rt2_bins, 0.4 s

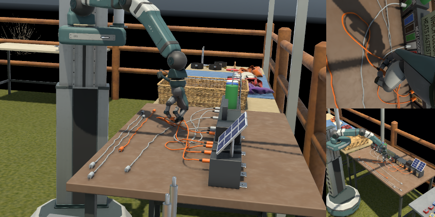R 571 359 68, 31 -50 -81, -26 78 -57, 0, tips 17 37 105, 18 58 107, 6 44 63. Base. Camera 2352 84 498, -97 13 -21, 13 99 4

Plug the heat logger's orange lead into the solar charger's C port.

0 120 134 140 112 150 202 255 128 128 128 128 128 128 128 128 128 128 128 128
